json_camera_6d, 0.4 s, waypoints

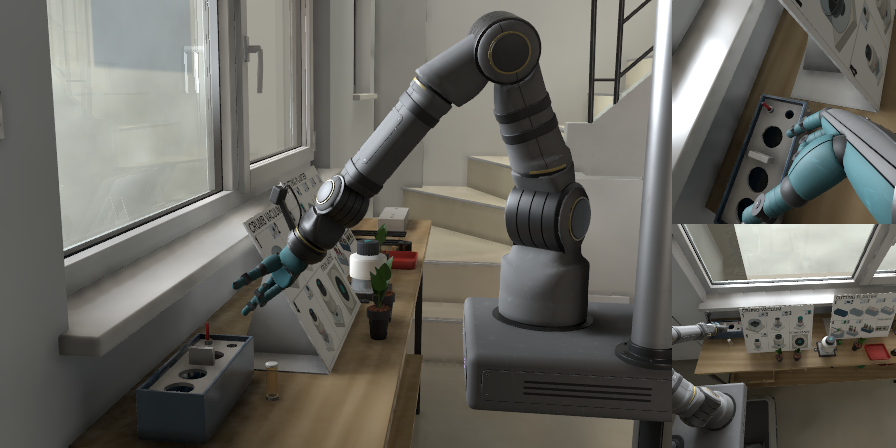R -143 114 1129, -79 54 -28, 4 51 86, 60, tips 12 -10 103, 13 89 104, 5 36 62. Base. Camera 487, 0 -98 -18
{"arm": {"position": [-0.143, 0.114, 1.129], "rotation": [-0.609, -0.673, 0.420, 0.035, 0.506, 0.862], "gripper": 0.060, "thumb": [0.012, -0.010, 0.103], "index": [0.013, 0.089, 0.104], "middle": [0.005, 0.036, 0.062]}, "base": [0.000, 0.000, 0.000]}

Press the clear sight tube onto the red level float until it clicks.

{"arm": {"position": [-0.137, 0.115, 1.129], "rotation": [-0.602, -0.673, 0.429, 0.047, 0.507, 0.861], "gripper": 0.060, "thumb": [0.013, -0.010, 0.103], "index": [0.013, 0.089, 0.104], "middle": [0.005, 0.036, 0.063]}, "base": [0.000, 0.000, 0.000]}
